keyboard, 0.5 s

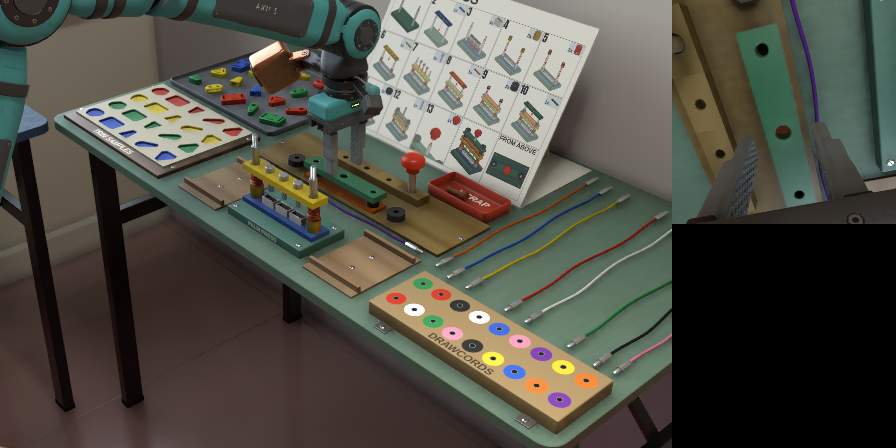R 18 755 1421, 0 100 -1, -74 0 -67, 44. Base. Camera 811, 0 52 85, 100 -1 0

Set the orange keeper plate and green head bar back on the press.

> f34
